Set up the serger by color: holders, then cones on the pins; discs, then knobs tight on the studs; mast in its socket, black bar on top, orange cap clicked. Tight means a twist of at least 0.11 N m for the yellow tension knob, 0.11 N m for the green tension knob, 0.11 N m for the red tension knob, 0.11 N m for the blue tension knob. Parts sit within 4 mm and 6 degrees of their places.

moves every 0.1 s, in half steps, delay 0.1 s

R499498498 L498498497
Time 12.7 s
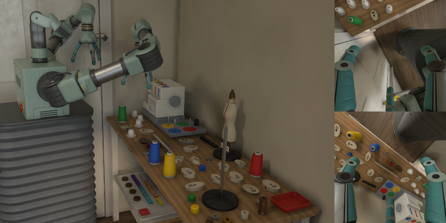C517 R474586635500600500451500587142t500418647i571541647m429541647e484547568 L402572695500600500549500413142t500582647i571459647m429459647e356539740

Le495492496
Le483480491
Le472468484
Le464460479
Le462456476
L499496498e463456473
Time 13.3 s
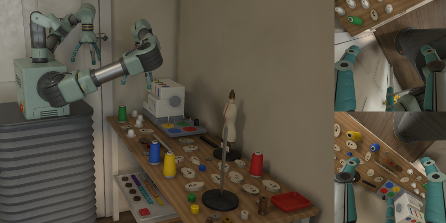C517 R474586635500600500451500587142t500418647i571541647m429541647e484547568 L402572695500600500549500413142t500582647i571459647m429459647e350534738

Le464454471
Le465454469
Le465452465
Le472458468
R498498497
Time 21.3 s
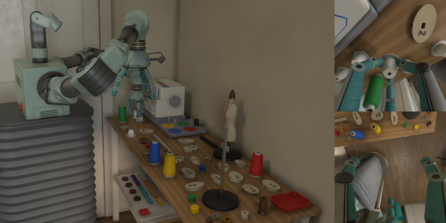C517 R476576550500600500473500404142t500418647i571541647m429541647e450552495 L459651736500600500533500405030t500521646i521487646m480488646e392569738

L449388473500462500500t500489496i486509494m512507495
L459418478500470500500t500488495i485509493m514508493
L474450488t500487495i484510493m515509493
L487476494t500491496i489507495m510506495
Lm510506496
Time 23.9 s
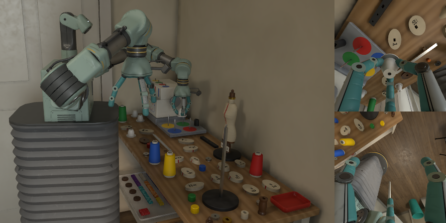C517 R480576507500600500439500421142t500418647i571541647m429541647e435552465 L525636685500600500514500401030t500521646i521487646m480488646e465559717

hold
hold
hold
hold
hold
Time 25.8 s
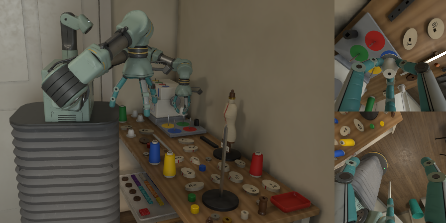C517 R480576507500600500439500421142t500418647i571541647m429541647e435552465 L527639705500600500534500406030t500521646i521487646m480488646e461564723

L510520648502456499500
L509518632502460499500
L507514608502468499500
L503508571500478500500
L501502537
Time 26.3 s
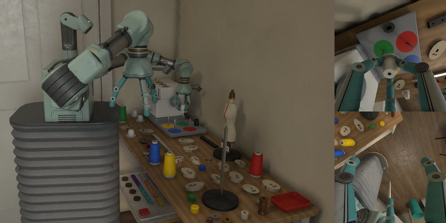C517 R480576507500600500439500421142t500418647i571541647m429541647e435552465 L530643731500600500558500419030t500521646i521487646m480488646e461570724

hold
L499498503502500499500
hold
hold
L499510498
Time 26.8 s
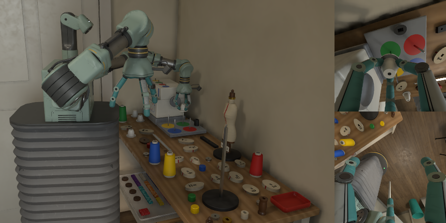C517 R480576507500600500439500421142t500418647i571541647m429541647e435552465 L530644734500600500560500420030t500521646i521487646m480488646e461570724

L501522497
L500542496i490508495
L500554496
L496564498
L497566499
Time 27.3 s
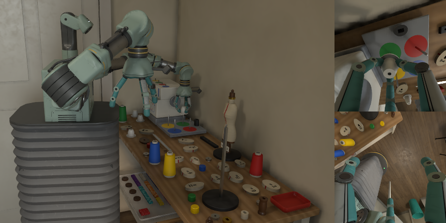C517 R480576507500600500439500421142t500418647i571541647m429541647e435552465 L530650733500600500560500420030t500521646i521488646m480489646e462575724

L498566501
L498562501
L498552501
L498538501
L498522501
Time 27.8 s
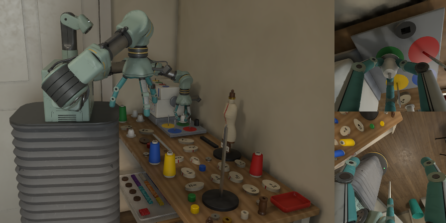C517 R480576507500600500439500421142t500418647i571541647m429541647e435552465 L530662733500600500560500420030t500522646i521488646m480489646e464582722

hold
hold
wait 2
Lt500496499i494504498m505503498
Lt500501500i499500500m501500500
Lt500501500i501499500m499499500
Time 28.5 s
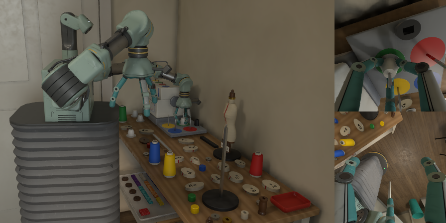C517 R480576507500600500439500421142t500418647i571541647m429541647e435552465 L530664733500600500560500420031t500523647i521488647m480488646e464583722

Lt500502500i502499500m498499500
Lt500503500i503498500m497498500
Lt500509500i507496500m493496500
Li506497500
Li503498500
hold
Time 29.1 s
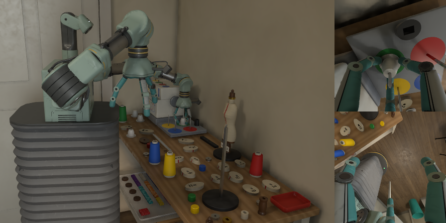C517 R480576507500600500439500421142t500418647i571541647m429541647e435552465 L530664733500600500560500420048t500532647i528484647m473484647e464583722

hold
L497482499
L497456499
L497424499500494500500
L496402498500486500500
L500398484500466500500
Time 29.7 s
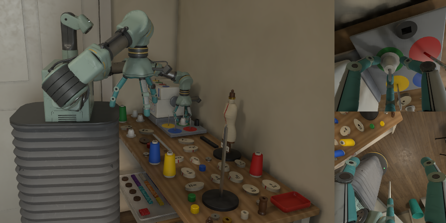C517 R480576507500600500439500421142t500418647i571541647m429541647e435552465 L531658733500600500561500421049t500533647i528483647m472484647e463578723

L505410457500442500500
L505428439500418500500
L499446433500404500500
L480452444500398500500
L456450461498396501500e466456521
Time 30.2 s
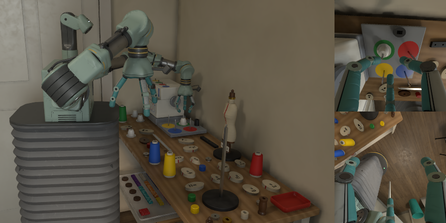C517 R480576507500600500439500421142t500418647i571541647m429541647e435552465 L531643725501600500589500454049t500533647i528483647m472484647e461569724

L435448481498402501500e446456535
L424448497498414501500e438460540
L433458505500438500500e446474535
L456472505500462500500e467490522
Le488494507
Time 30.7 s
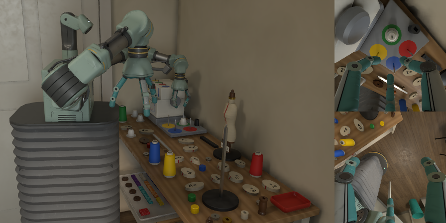C517 R480576507500600500439500421142t500418647i571541647m429541647e435552465 L520634722501600500600499510049t500533647i528483647m472484647e450562731

hold
hold
hold
hold
R496494500 L496494500
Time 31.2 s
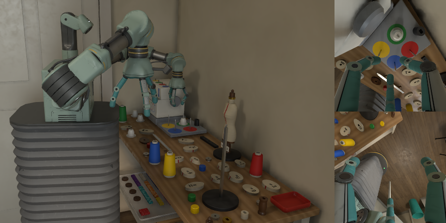C517 R480576507500600500439500421142t500418647i571541647m429541647e435552465 L519633722500600500599500515049t500533647i528483647m472484647e450561731

R497484499e503486501 L497484499e505492497
R497470499e503470501 L497470499e505476497
R497450499e503452501 L498452501e507458496
R497436499e502438503 L498436501e505444497
R497430499e502434503 L497430499e505440497
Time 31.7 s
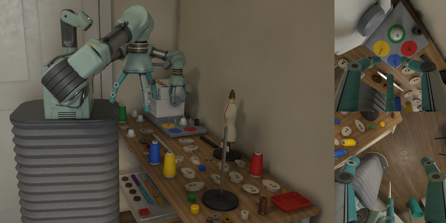C517 R480570507500600500439500421142t500418647i571541647m429541647e435546465 L519627722500600500599500515049t500533647i528483647m472484647e449556731

R497434499e502436503 L497432499e507442496
R497438499e504440502 L497438499e507444496
R497442499e503442501 L497442499e507446496
R497442499e503442501 L497442499e507446496
R497442499e503444501 L497442499e507446496
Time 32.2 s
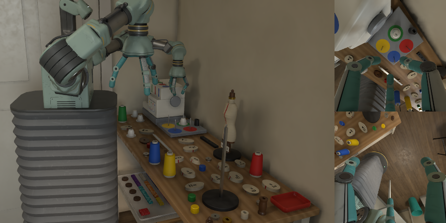C517 R480558507500600500439500421142t500418647i571541647m429541647e435534465 L519615722500600500599500515049t500533647i528483647m472484647e449544731

R496446500e504448500 L496446500e507450496
R496446500e504448500 L497446502e507450496
R497448499e504448500 L498448501e507450496
R497444499e503446501 L498446501e507448496
R497448499e504450500 L497450499e507450496
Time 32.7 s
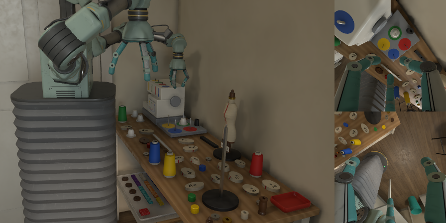C517 R480548507500600500439500421142t500418647i571541647m429541647e435524465 L519605722500600500599500515049t500533647i528483647m472484647e449534731

R497460499e505458497 L497460499e508456498
hold
hold
hold
hold
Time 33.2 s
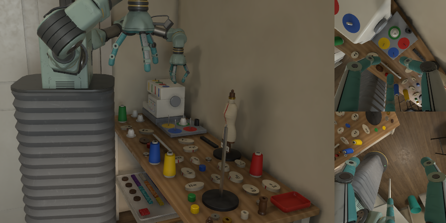C517 R480543507500600500439500421142t500418647i571541647m429541647e435519465 L519601722500600500599500515049t500533647i528483647m472484647e450529731

L497494499500500500500
R496494500
hold
L496488500500494500500
L492466502500474500500
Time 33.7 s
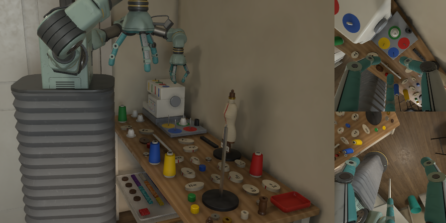C517 R480543507500600500439500421142t500418647i571541647m429541647e435519465 L519600722500600500599500515049t500533647i528483647m472484647e449528731

L484446508500448500500
L465444516503422501500
L444464527503406501500
L419506539503398501500
L402542550503396501500
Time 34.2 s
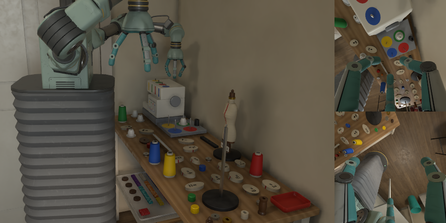C517 R480543507500600500439500421142t500418647i571541647m429541647e435519465 L512593725500600501582499558049t500533647i528483647m472484647e442526735

L390572554503398501500
L387586556504402500500
L384592556504402500500
L384594556503404498500
L386592555503402498500
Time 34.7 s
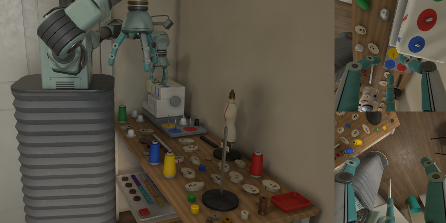C517 R480543507500600500439500421142t500418647i571541647m429541647e435519465 L491609736499600503528497596049t500533647i528483647m472484647e423537744

L386594555503404498500
L387594556503404498500
L389594560503404498500
L395594566503400498500
L403594575503398498500
